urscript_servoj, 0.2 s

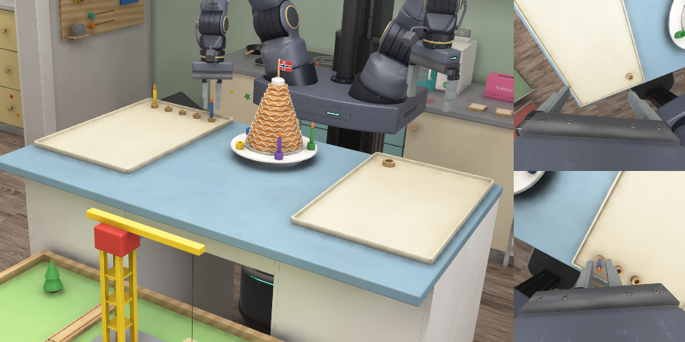R joints 3 20 -9 133 -29 19 -20, 345 -238 54, 14 10 -98, 57 -82 0, 23. L joints 9 15 -11 90 -17 69 -44, 432 399 218, 0 0 -100, -50 -87 0, 110. Torso joints 461. Base. Camera 2039 865 704, -80 -45 -39, -50 86 5
servoj([0.0460, 0.3431, -0.1609, 2.3215, -0.5114, 0.3290, -0.3532]) # right
rq_move(203) # right
servoj([0.1647, 0.2650, -0.1867, 1.5671, -0.3000, 1.2053, -0.7740]) # left
rq_move(1) # left
set_torso([0.461])
set_base([0.000, 0.000, 0.0000])

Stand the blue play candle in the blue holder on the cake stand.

servoj([0.0468, 0.3416, -0.1597, 2.3209, -0.5100, 0.3320, -0.3548]) # right
rq_move(237) # right
